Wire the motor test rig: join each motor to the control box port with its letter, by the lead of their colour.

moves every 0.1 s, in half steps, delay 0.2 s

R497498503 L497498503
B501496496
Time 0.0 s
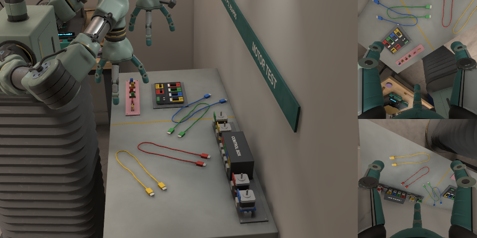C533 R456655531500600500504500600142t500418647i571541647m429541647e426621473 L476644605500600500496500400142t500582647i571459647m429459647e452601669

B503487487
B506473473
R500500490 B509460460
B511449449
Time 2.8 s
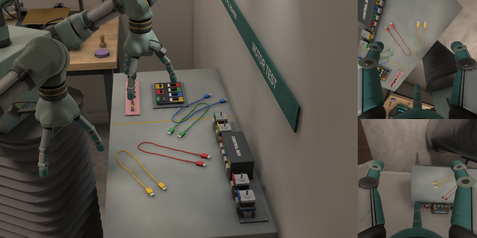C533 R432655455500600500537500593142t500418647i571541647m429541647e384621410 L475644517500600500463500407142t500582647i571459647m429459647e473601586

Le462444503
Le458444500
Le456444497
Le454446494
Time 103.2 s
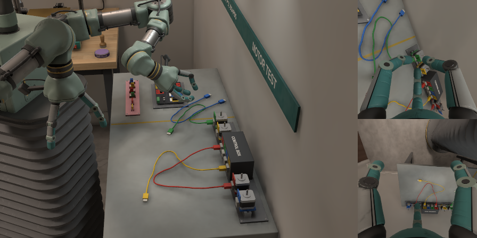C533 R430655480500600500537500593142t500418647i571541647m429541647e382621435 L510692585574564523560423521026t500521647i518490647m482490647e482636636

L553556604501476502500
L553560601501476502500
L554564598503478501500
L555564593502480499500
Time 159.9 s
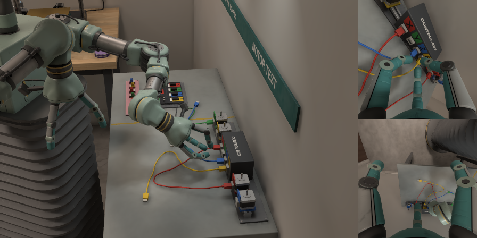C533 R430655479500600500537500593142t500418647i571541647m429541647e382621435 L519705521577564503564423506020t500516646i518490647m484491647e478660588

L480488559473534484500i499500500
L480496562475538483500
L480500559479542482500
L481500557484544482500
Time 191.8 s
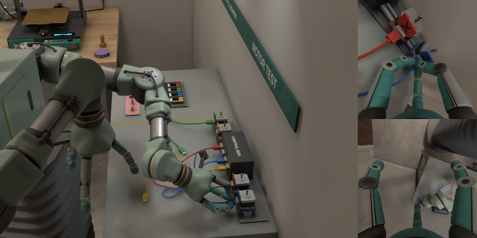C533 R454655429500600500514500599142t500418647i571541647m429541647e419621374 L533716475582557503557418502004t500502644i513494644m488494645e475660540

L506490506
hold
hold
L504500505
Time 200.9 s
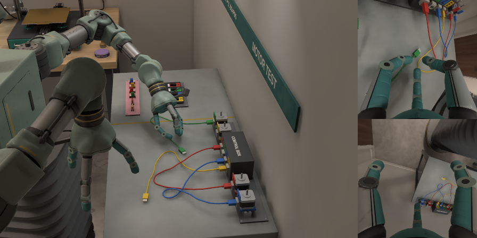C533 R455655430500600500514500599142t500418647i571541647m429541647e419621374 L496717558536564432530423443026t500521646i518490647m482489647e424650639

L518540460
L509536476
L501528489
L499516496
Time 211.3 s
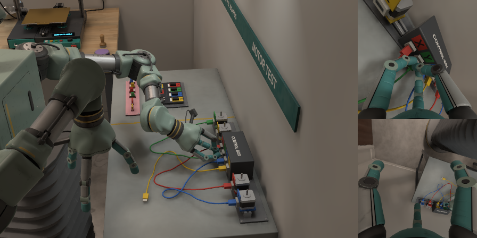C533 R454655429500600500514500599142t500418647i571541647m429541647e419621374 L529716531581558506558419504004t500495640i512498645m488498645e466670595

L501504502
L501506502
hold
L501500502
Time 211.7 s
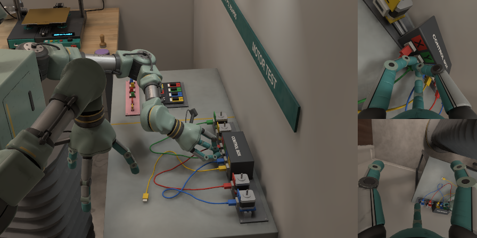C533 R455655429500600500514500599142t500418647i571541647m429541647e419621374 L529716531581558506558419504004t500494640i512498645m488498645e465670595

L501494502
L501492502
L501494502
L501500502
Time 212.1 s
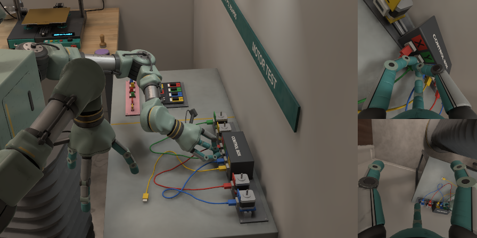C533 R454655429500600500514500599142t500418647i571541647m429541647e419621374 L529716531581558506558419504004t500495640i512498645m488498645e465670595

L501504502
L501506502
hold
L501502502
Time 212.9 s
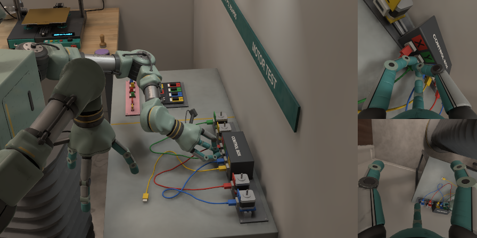C533 R454655429500600500514500599142t500418647i571541647m429541647e419621374 L529716531581558506558419504004t500494640i512498645m488498645e465670595

hold
L498496501t500499499i484506491m517506491
L494494500t500509503i492501496m508501496
L487490500t500520506i501496501m499496501
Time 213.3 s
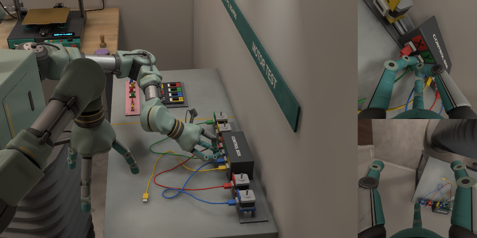C533 R455655429500600500514500599142t500418647i571541647m429541647e419621374 L529716531581558506558419504004t500494640i512498645m488498645e465670595

L477484499500500500500t500523506i505494502m495493502
L462474500499500509500m495493502
L451466497499500515500i503495501m497495501
L453464497499500515500
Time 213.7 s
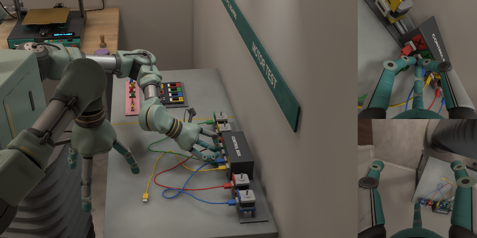C533 R455655429500600500514500599142t500418647i571541647m429541647e419621374 L527715531581558506558419504013t500514646i514494646m486494646e465670595

L461470498
L477482499
L487490500
hold
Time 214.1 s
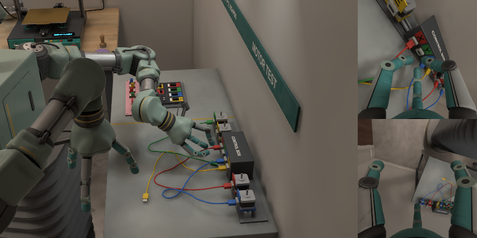C533 R455655429500600500514500599142t500418647i571541647m429541647e419621374 L520710530577564505564423505021t500519646i516491646m484491647e466667596

hold
hold
L482494502501504502500t500501500i501499500m499500500
L464494506501512502500
L443496513501524502500t500501500
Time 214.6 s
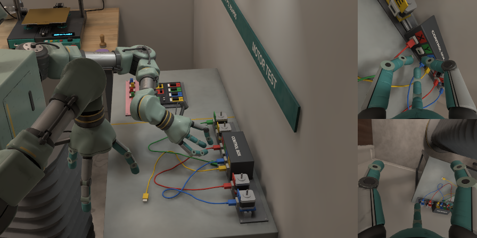C533 R455655429500600500514500599142t500418647i571541647m429541647e419621374 L519710530577564506564423505021t500519646i516491646m484491647e466666596

L433500520499536503500
L434508528499546503500
L439514531499550503500
L446526533500552500500
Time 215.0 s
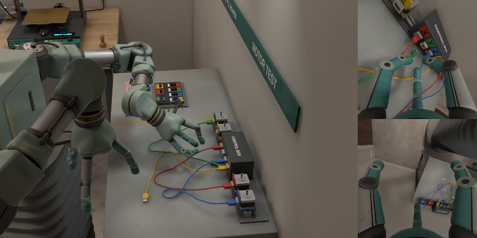C533 R455655429500600500514500599142t500418647i571541647m429541647e419621374 L511710532576565496565424496023t500520646i517490646m483491647e463666602

L453534528499550498500
L464542525499544498500
L474544517499536496500
L485544511499524498500
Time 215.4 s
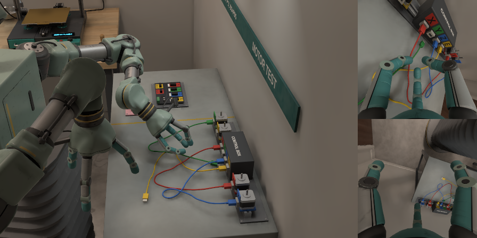C533 R455655429500600500514500599142t500418647i571541647m429541647e419621374 L503714536571565475562424478023t500520646i517490646m483491647e451665618

L491538505499514498500
L496526501
hold
hold
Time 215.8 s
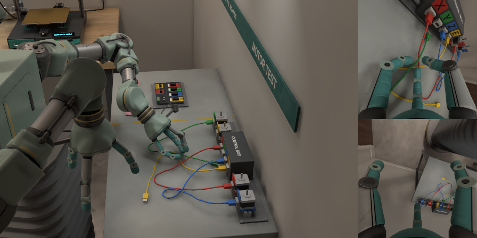C533 R455655429500600500514500599142t500418647i571541647m429541647e419621374 L500721537568564465557423471023t500520646i517490646m483491647e443667624

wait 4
L499496498
hold
hold
hold
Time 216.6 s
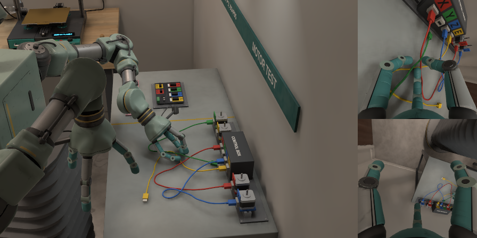C533 R455655429500600500514500599142t500418647i571541647m429541647e419621374 L500722537568564465557423470023t500520646i517490646m483491647e443667624

Lt500496500i497502500m504502500
Lt500495500i496503500
L498498501m505503500
Lt500495500i496503500m505503500
Lt500495500i496502500m505503500
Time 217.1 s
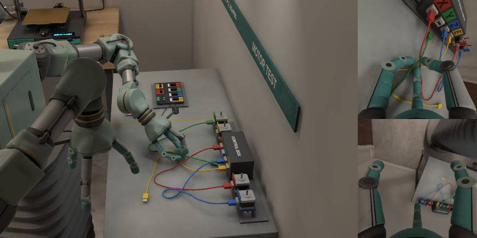C533 R455655429500600500514500599142t500418647i571541647m429541647e419621374 L501722537568564465557423470016t500516646i514492647m486492647e443667624

Lt500495500i496502500m505503500
Lt500495500i496502500m505503500
Lt500495500i496503500m505503500
Lt500495500i495503500m506503499
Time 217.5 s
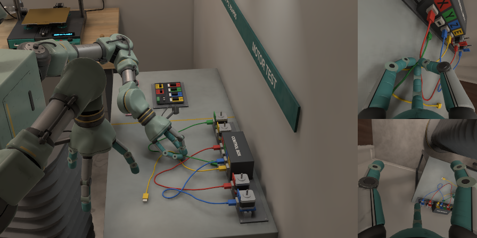C533 R455655429500600500514500599142t500418647i571541647m429541647e419621374 L501722537568564465557423470005t500510646i510494647m491495647e443667624

Lt500495500i494503499m507504499
Lt500494500i493503499
Lt500494499i496501498m504502498
Lt500494497i490504495m509505495
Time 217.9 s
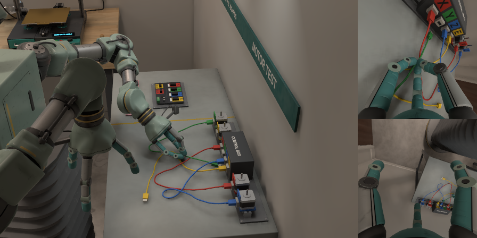C533 R455655429500600500514500599142t500418647i571541647m429541647e419621374 L501722537568564465557423470000t500506648i510496649m493496649e443667624

Lt500490495i485508492m515509492
Lt500488493i482510490m518511489
hold
hold
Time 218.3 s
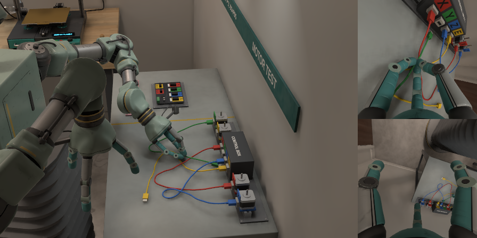C533 R455655429500600500514500599142t500418647i571541647m429541647e419621374 L501722537568564465557423470000t500505648i509495649m494496649e443667624

hold
L498492501
L496486501
L491472503499500498500
L487458504497502497500
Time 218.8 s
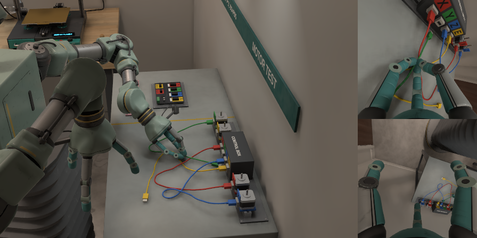C533 R455655429500600500514500599142t500418647i571541647m429541647e419621374 L501722537568564465557423470000t500505648i509495649m495496649e443667624

L483442506495502491500
L481432506494500487500
L481428506492500484500
L483430506492500484500
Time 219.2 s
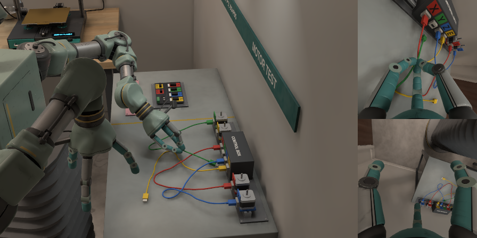C533 R455655429500600500514500599142t500418647i571541647m429541647e419621374 L499717538569563464556422471000t500505648i509495649m495496649e442665626

L487442506494500487500
L491458503495500491500
L494476502496500495500
hold
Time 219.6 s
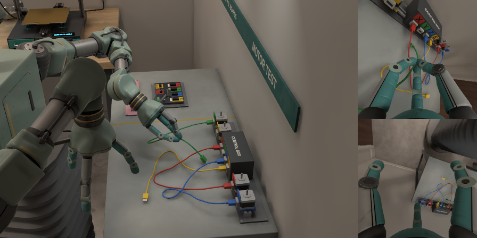C533 R455655429500600500514500599142t500418647i571541647m429541647e419621374 L497705539574555461548416474000t500505648i509495649m494496649e438662629

L498494501
hold
hold
hold
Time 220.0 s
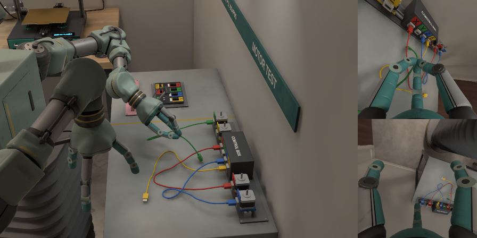C533 R455655429500600500514500599142t500418647i571541647m429541647e419621374 L496703539575553461547415476000t500505648i509495649m495496649e437662630

L500482500501500504500
L502468499504500507500
L506452498505500509500
L506450500506500511500
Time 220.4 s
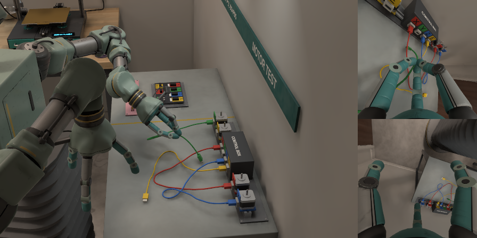C533 R455655429500600500514500599142t500418647i571541647m429541647e419621374 L496703539575553461548415475000t500505648i509495649m494496649e437661630

L507452502506498511500
L508456506506498511500
L507458508506498511500
L508460510506496511500
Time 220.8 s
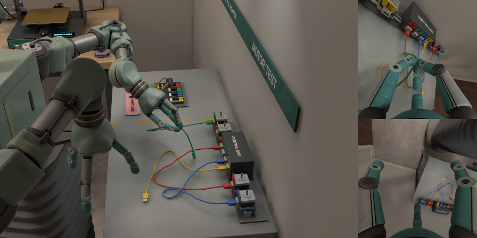C533 R455655429500600500514500599142t500418647i571541647m429541647e419621374 L498695540572559463553419473000t500505648i509495649m494496649e439656630

L506466519505490509500
L506476530504482507500
L505482540504474507500
L504488545502470506500
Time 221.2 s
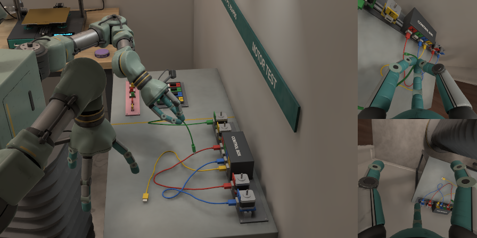C533 R455655429500600500514500599142t500418647i571541647m429541647e419621374 L499691541569564466557423472000t500505648i509496649m494497649e440650629

L503496546502468506500
L501506546501466504500
L499512547501464504500
L498516545501464502500
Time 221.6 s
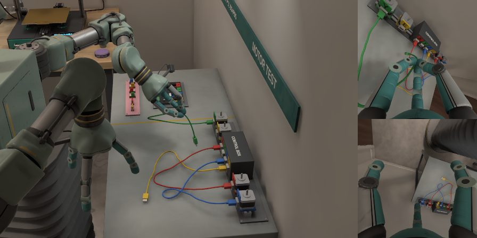C533 R455655429500600500514500599142t500418647i571541647m429541647e419621374 L500689549571567479564426481000t500505648i509496649m494497649e440648629

L497530535501472502500
L496542520501482502500
L497554509500488500500e509522495
L496558506
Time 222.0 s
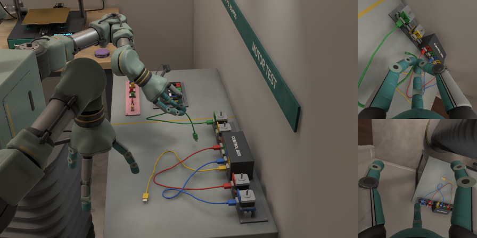C533 R455655429500600500514500599142t500418647i571541647m429541647e419621374 L500692556573568491568427492000t500505648i509496649m494497649e441649629

L491560503
L484558501502498499500
L479558501
L475556502
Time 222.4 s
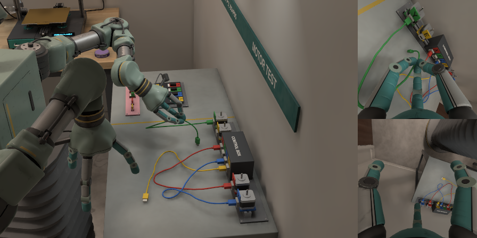C533 R455655429500600500514500599142t500418647i571541647m429541647e419621374 L500701557573568495568427496000t500505648i509496649m494497649e441653628

L473554501500500500500
L471552501
L470552499
L470550499
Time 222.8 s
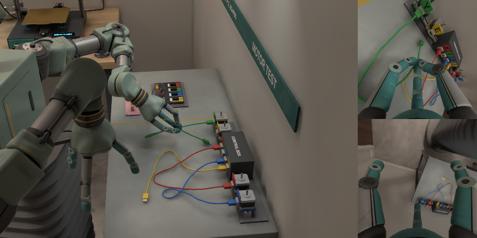C533 R455655429500600500514500599142t500418647i571541647m429541647e419621374 L496711558573568496568427496000t500505648i509496649m494497649e441658628

L470550499
L473546501
L479532501
L488516502
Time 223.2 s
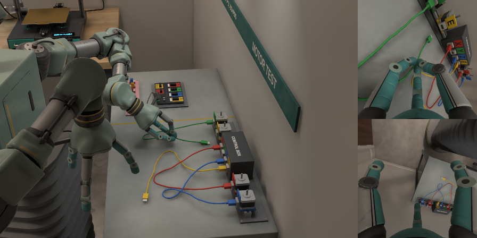C533 R455655429500600500514500599142t500418647i571541647m429541647e419621374 L493719558573568496568427496000t500505648i509496649m494497649e440663628

hold
hold
hold
Lt500489494m517510489
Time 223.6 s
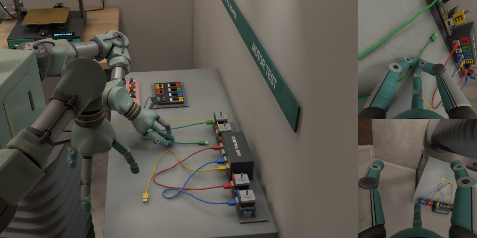C533 R455655429500600500514500599142t500418647i571541647m429541647e419621374 L490723558573568496568427496000t500505648i509496649m494497649e439666628

Lt500495495i489506492m510506492
Lt500507498i500499496m498499496
Lt500515499i508494498m489493498
Lt500516500i510493498m487492498
Li510493500m488492500
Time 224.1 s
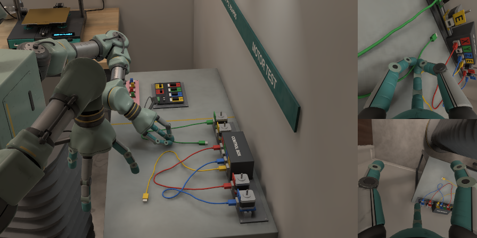C533 R455655429500600500514500599142t500418647i571541647m429541647e419621374 L490723558573568496568427496000t500506646i509496648m493497648e439666628

Lt500504500i505497500m494497500
Lm499499500
Lt500499500i499500500
hold
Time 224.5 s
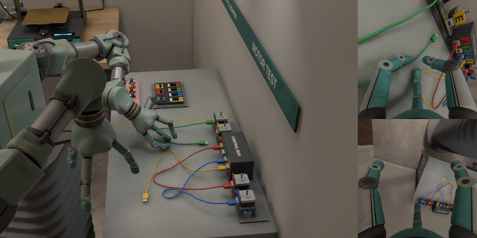C533 R455655429500600500514500599142t500418647i571541647m429541647e419621374 L490723558573568496568427496028t500522646i519489646m481489646e439666628

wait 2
L497496499
L500486500
L508472499499498498500
L534452501499496496500
L562440503499494492500
L577454504499492492500
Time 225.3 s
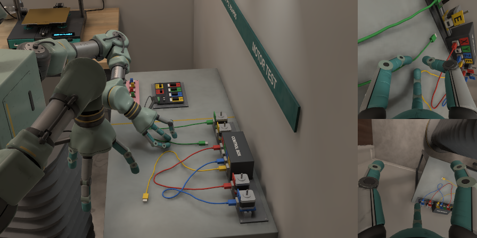C533 R455655429500600500514500599142t500418647i571541647m429541647e419621374 L491722558573568496568427496026t500521646i518489646m482489646e439665628

L575476503499492492500
L556498503
L534506501
L515506501
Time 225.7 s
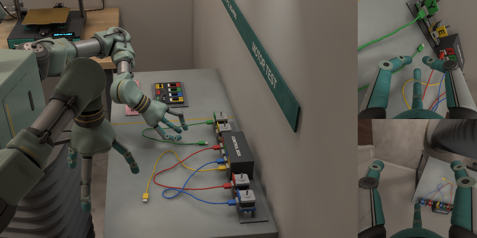C533 R455655429500600500514500599142t500418647i571541647m429541647e419621374 L501715558576565498565424499026t500521646i518489646m482489646e442662627

L504504501
hold
hold
hold
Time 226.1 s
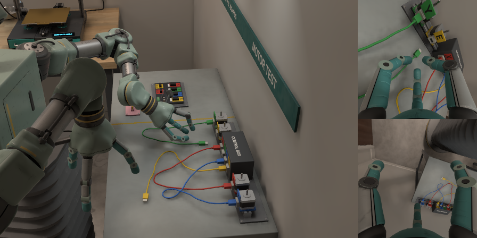C533 R455655429500600500514500599142t500418647i571541647m429541647e419621374 L506716559576564499564424500026t500521646i518489646m482489646e443663625

L510500499e511494490
L524504496
L545516496500496500500
L557530494500494500500
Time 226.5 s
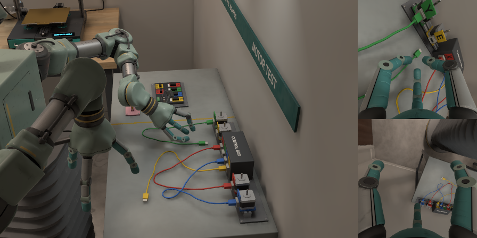C533 R455655429500600500514500599142t500418647i571541647m429541647e419621374 L506717559576564499564424500026t500521646i518489646m482489646e443663625

L552540493
L539542496500496500500
L520536497
L506528500
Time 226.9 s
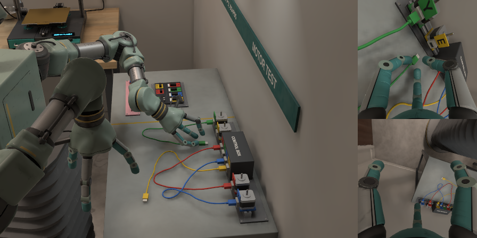C533 R455655429500600500514500599142t500418647i571541647m429541647e419621374 L515722558576564501564424501026t500521646i518489646m482489646e447664621

L500516500i500500501
Lm499498501
Li501496502m499496502
hold
